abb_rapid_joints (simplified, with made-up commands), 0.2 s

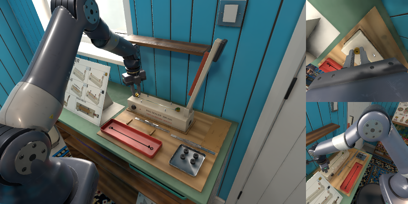R joints 19 60 63 0 57 -50, 599 -187 103, 1 0 -100, 52 -86 1, 19. Torso joints 584. Base. Camera -168 -311 600, 81 4 -59, 1 -100 -6
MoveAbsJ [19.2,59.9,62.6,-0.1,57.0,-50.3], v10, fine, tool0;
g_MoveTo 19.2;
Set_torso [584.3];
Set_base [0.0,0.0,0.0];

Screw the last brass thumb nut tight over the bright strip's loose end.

MoveAbsJ [19.2,60.1,62.1,0.0,57.9,-27.9], v10, fine, tool0;
g_MoveTo 11.1;
